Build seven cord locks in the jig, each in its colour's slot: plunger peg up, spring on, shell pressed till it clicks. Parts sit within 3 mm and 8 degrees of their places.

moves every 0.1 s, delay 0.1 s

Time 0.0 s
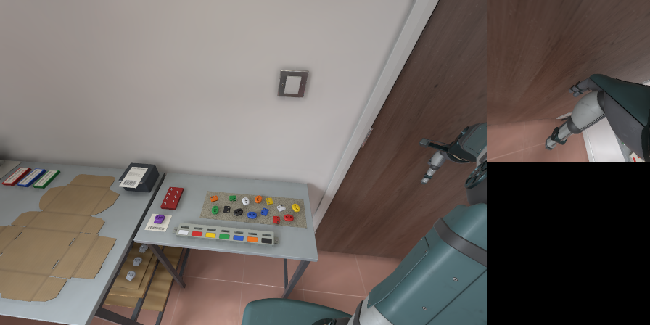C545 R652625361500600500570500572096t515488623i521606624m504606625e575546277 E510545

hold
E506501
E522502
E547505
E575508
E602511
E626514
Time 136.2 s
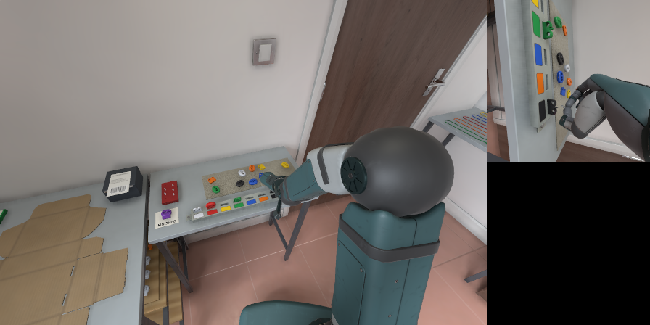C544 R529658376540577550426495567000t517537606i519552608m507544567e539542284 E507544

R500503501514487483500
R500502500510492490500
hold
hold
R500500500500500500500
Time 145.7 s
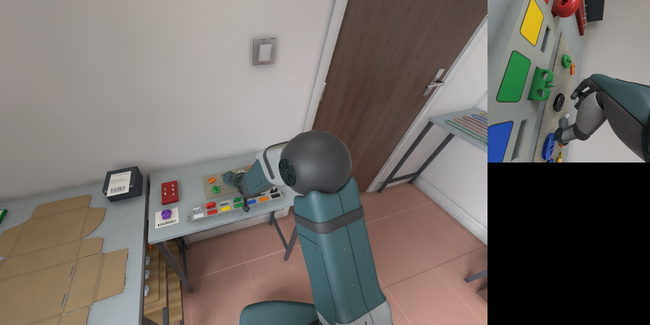C544 R491666389529572563409500541029t516516607i516577607m506544574e523554299 E507544

hold
R500502500
R497510500500500500500
R495516500500499500500
R496513500
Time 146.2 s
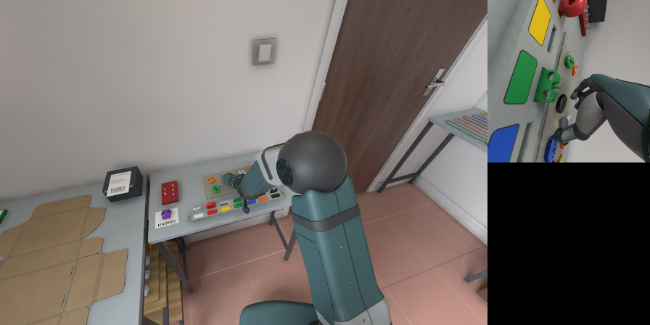C544 R490669389528572563409500541029t516516607i516577607m506544574e523555300 E507544

hold
hold
hold
Rt501505500i501495500
hold
Ri500495500
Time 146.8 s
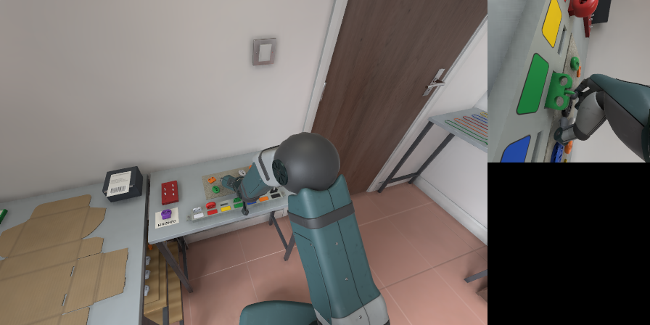C544 R489671389528572563409500541028t516517607i516576607m506544574e521557302 E507544

Rt500503499i500495500
Rt500498500i500499500
Rt500500499i501498499m500500499
R499500500498501501500i500499499m500500497
R498500501489508506500t500503499i500498499
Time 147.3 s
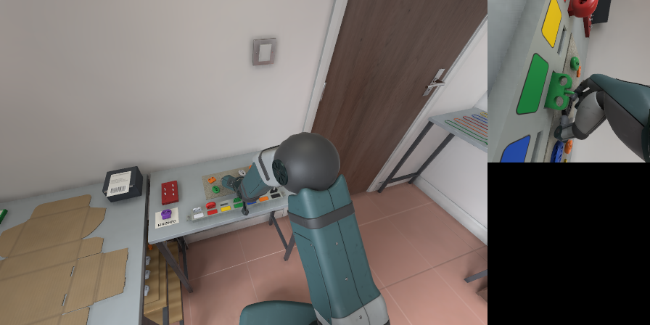C544 R489671389528572563409500541023t517519607i517572608m506544574e521557302 E507544

R497499502479516512500m500500497
R497499503476522515500t500503500i500497500m500500497
R497499502478525516500m500500497
R498500502481527518500m500500497
R499500501484529518500
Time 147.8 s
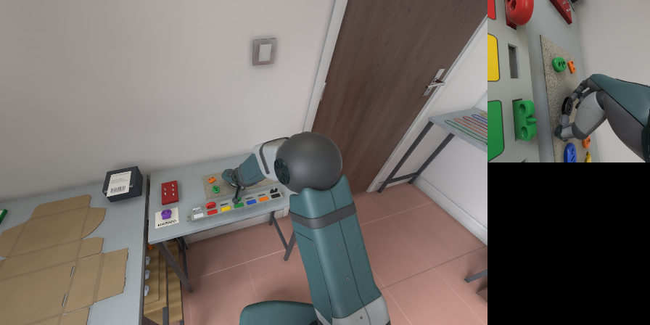C544 R488672388524593529425500566021t516521606i517571608m506544569e522557302 E507544

R499501501487529519500t500503499i500496499
R499500501489530520500m500500499
R499500500491530521500t500502500i500498500
R500501500494530522500t501503501i501496501m500500507
R500501500497524518500t501504501i500496501m500500508
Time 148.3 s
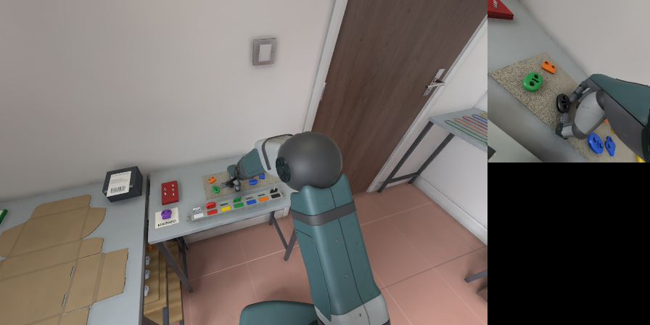C544 R486672387495600499470500595016t516525606i517567607m506544567e523557303 E507544

R500500500499512510500i500496500
Rt500504500i500495500
R501500500500500500500i500495500
R500500500500500500500t499493500i498511500
Rt498487501i498517499
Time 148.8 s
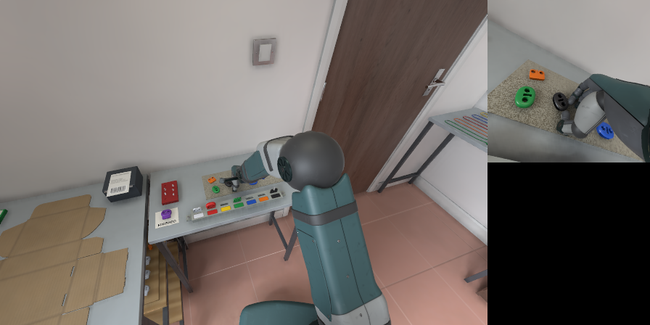C544 R485672387479598499491499600007t517530607i518560608m506544574e524557303 E507544

Rt499488501i498515499
Rt498492501
Rt499495500
hold
Rt499497499
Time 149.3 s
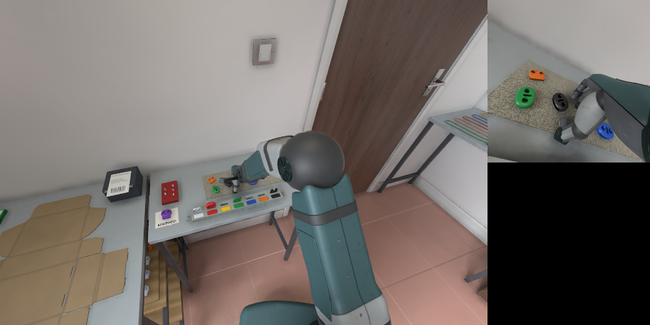C544 R485672387479598499491499600028t515517607i516577607m506544574e524557303 E507544

Rt500497499
hold
hold
R500493500t501499499
R500485499500503502500
R501486497501516514500t501500499
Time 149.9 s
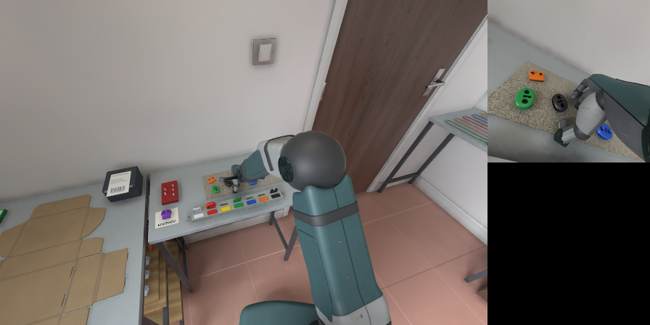C544 R485669387477597499493499600030t516515607i516577607m506544574e524556302 E507544

R502493494502529528500t500501500
R502499492506533537500
R502502491510528539500
R502502493508517526500
hold
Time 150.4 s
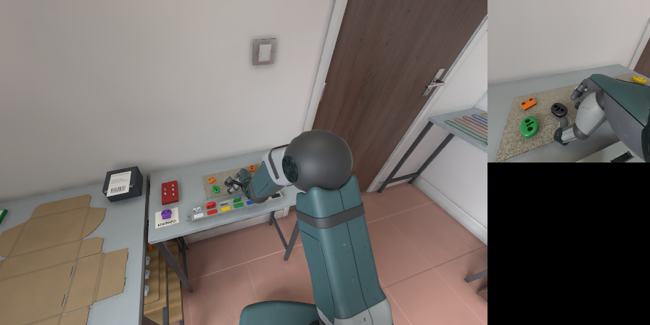C544 R485667385435570528539500592029t516516607i516577607m506544574e525555302 E507544

hold
hold
R496499502495489484500
R494497504490478468500
R494496504491470463500
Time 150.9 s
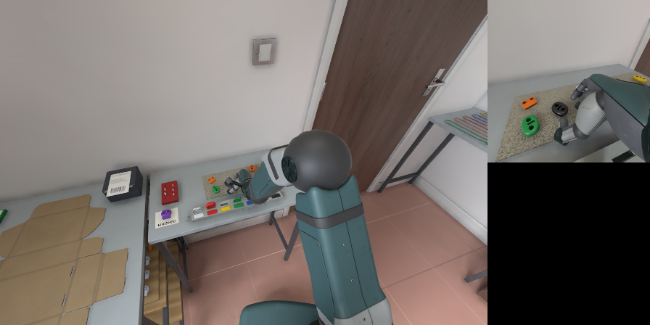C544 R484667385443580519530499595029t516516607i516577607m506544574e525555301 E507544

R494497503495465464500
R494498503501462467500
R494499502505460469500
R494500501510459471500
R494500502514459473500
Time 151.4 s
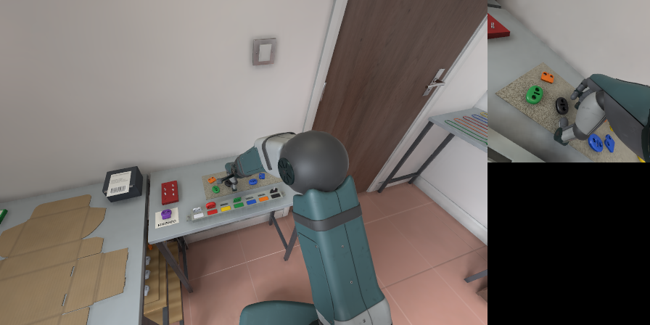C544 R483667386503600502457499590029t516516607i516577607m506544574e523555300 E507544

R494501501518460475500
R494502501520463477500
R496502500514477486500
hold
hold
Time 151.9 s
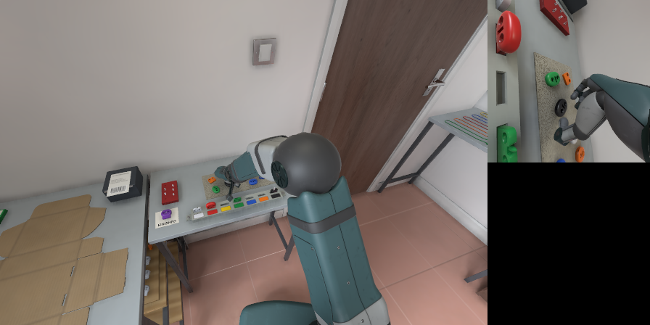C544 R481667388525591534419500558029t516516607i516577607m506544574e521555300 E507544

hold
R500509503
R500516506
R500514505500500500500
hold
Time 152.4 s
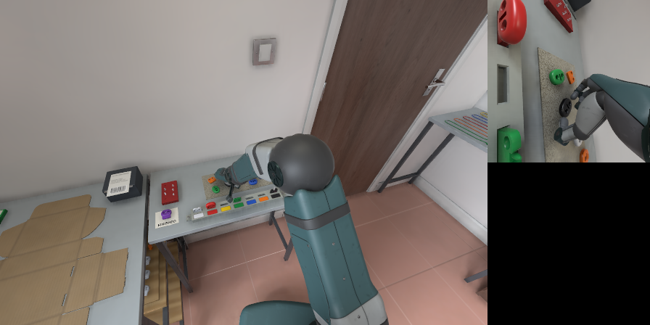C544 R481671389525591534419500558029t516516607i516577607m506544574e520557302 E507544

hold
Rt501506499i500495500
hold
hold
Ri501495500
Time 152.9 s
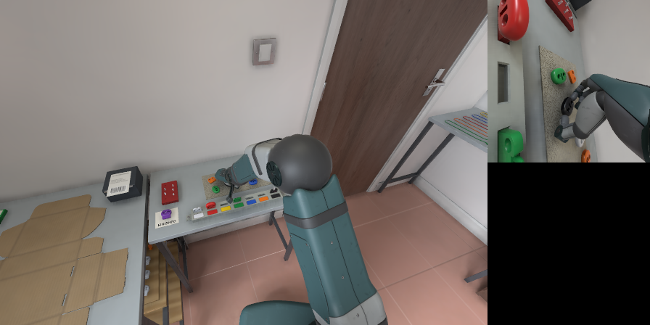C544 R481672389525591534419500558022t516521606i517573607m506544574e519558303 E507544

Rt500499500i500499500m500500499
Rt500499500i500498499m500500497
R500500500499502501500t500501500
R500500501492512508500t500503499i500497499m500500497
R501500501485524515500m500500497
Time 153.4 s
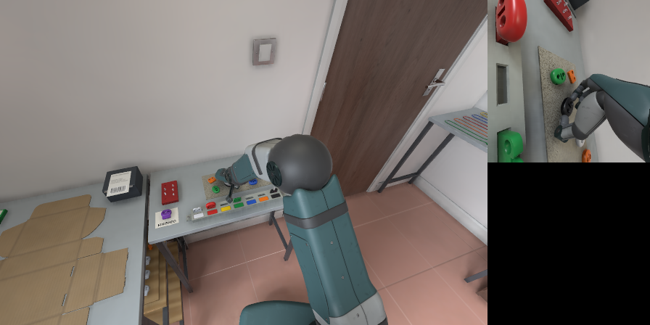C544 R481672389523593529423499564022t516521606i517572607m506544571e519558303 E507544

R502500501483531519500m500500497
R502500500485532520500t500502500m500500497
R501500500488533521500m500500497
R501500500491533523500
R501501500494533524500
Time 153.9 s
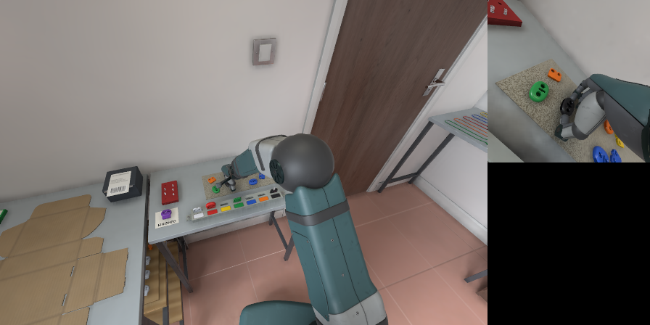C544 R481672388496600499466499594021t516522606i517572607m506544567e521559304 E507544

R502501499496532525500
R502501499499530526500
R501501499502528528500
R501502499506526530500
R501501499508522530500
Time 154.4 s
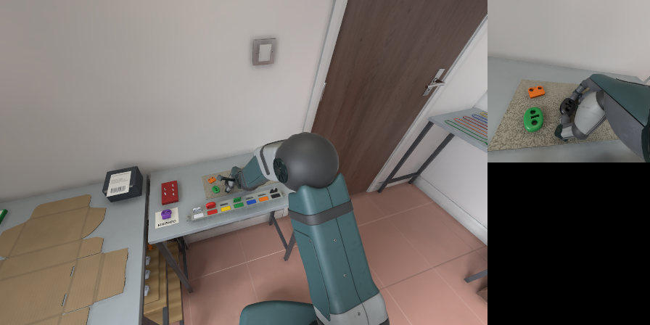C544 R479672388446583514525499597021t516522606i517572607m506544567e522559305 E507544

R501501499505513519500
R500501500502504507500
hold
hold
R500500500500500500500i500498500
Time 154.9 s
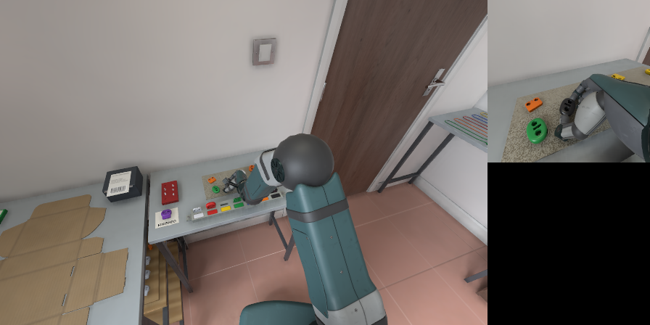C544 R479672389435572525536500593021t517522606i517572607m506544567e522560306 E507544

Rt500501500i500499500
Rt500499500i500501500
Rt499496500i500503500
Rt499495500i500505500
hold
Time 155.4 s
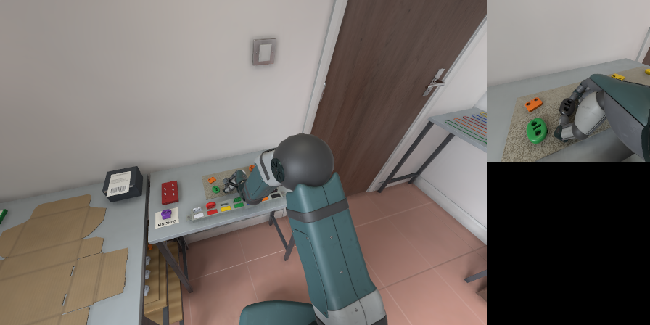C544 R479672389435572525536500593026t516518606i517575607m506544567e522560306 E507544

Rm500500502
hold
Rm500500503
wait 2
R499500501501501502500i499500500m500500502
R499501502502502503500m500500503
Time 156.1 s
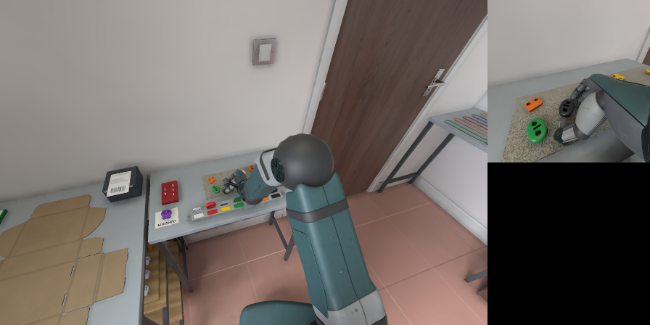C544 R479672389435572525536500593029t516517607i517577607m506544570e522560306 E507544

R499501501501501503500m500500503
hold
Rm500500501
R500500500500500500500m500500501
Rt501505500i501495501
Rm500500501
Ri501495500
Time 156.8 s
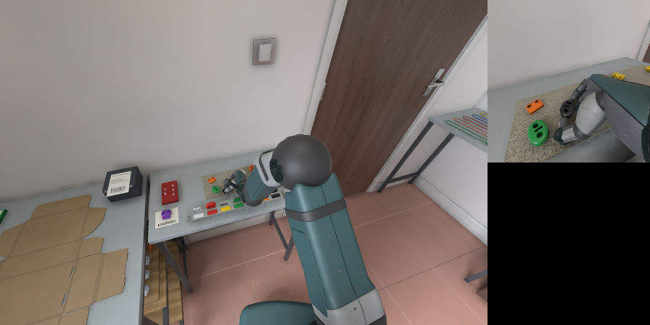C544 R478672389433569527537500593026t516518607i516575608m506544574e521561307 E507544

Rt500503500i500495500
Rt500498499i500499499
Rt500500499i500497499m500500498
R500499500t500501499m500500497
R500492500m500500497
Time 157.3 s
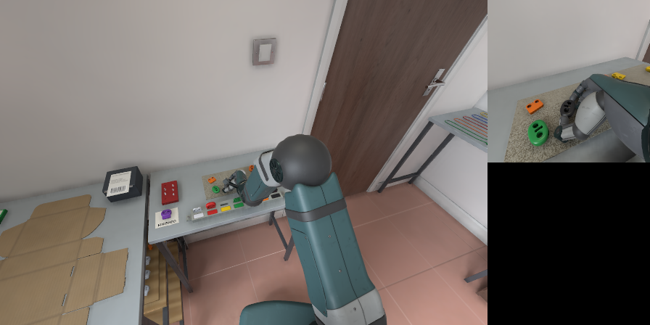C544 R478672389433569527537500593022t517520606i517571607m506544572e521561307 E507544

R501486500499499497500t500502500m500500497
R505487500496491484500t500503500i500497500m500500497
R509491500492482471500m500500497
R511494500492476466500i501496499m500500497
R511496500496471467500
